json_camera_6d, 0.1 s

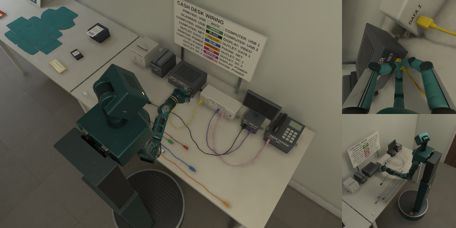R 102 -129 1542, 49 -20 85, -36 83 41, 4, tips 0 -2 146, 12 7 150, -12 7 150. Base. Camera 1292, -3 -53 -85
{"arm": {"position": [0.102, -0.129, 1.542], "rotation": [0.789, 0.512, -0.339, -0.364, 0.835, 0.413], "gripper": 0.004, "thumb": [0.000, -0.002, 0.146], "index": [0.012, 0.007, 0.150], "middle": [-0.012, 0.007, 0.150]}, "base": [0.000, 0.000, 0.000]}

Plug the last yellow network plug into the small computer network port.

{"arm": {"position": [0.103, -0.132, 1.544], "rotation": [0.789, 0.513, -0.338, -0.364, 0.834, 0.416], "gripper": 0.025, "thumb": [0.000, 0.006, 0.140], "index": [-0.027, -0.010, 0.114], "middle": [0.027, -0.010, 0.115]}, "base": [0.000, 0.000, 0.000]}
